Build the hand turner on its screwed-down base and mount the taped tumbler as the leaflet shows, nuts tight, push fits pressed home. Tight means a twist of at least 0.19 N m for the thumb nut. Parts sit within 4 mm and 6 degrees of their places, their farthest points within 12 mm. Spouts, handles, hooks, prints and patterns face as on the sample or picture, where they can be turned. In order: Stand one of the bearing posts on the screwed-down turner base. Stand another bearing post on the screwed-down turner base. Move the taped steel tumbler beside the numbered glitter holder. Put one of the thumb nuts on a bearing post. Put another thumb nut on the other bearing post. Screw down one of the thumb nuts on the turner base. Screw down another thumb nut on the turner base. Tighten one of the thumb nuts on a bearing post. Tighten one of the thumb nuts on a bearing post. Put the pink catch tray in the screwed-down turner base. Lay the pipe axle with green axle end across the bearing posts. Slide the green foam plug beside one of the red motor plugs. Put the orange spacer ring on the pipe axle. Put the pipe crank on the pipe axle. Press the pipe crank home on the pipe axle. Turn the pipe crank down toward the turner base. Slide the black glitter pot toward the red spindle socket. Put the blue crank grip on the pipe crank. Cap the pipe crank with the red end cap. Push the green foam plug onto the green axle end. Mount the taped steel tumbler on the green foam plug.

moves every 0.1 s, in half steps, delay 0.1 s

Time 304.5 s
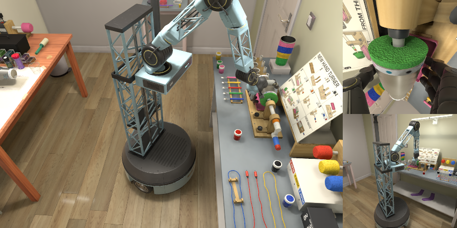C545 R635751547562572531423564507111t500433676i530567678m500567678r470567678e545596523

Rt500506500i500488500m500488500r500489500
Rt500504500i500495500m500495500r500490500
Rt500498500i500495500m500495500r500496500
Rt500496500i500499500m500499500r500501500
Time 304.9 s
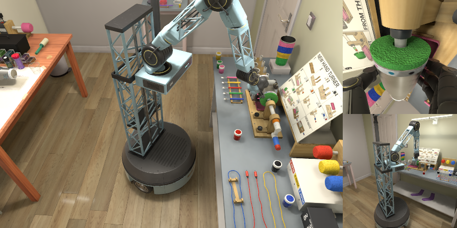C545 R635751547562572531423564507095t500439676i530556678m500557678r470557678e545596523

Rt500500501i500497500m500497500r500499500
Rt500506501i500496500m500495500r500496500
R499500498500500497500t500508500i500495500r500495500
R497500497498500491500t500510500i500492500m500491500r500492500
R497500497498500491500i500492500m500491500
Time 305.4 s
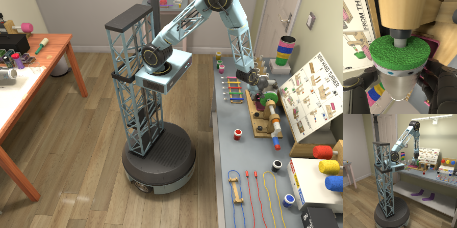C545 R635751547564570531425565507093t500439676i530554678m500556678r470556678e546596524

R499500498t500509500r500492500
hold
hold
R499498498499500498500t500506500i500496500m500495500r500496500
R499500498500500497500t500502500i500499500m500499500r500499500
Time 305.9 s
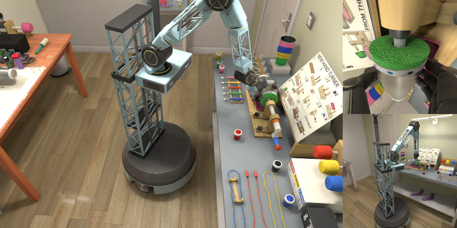C545 R635752547565569531426567506093t500439676i530553678m500555678r470555678e546596524

Rt500499500i500501500m500501500r500501500
R500500500
Rt500499500i500501500m500501500r500501500
Rt500499500i500501500m500501500r500501500
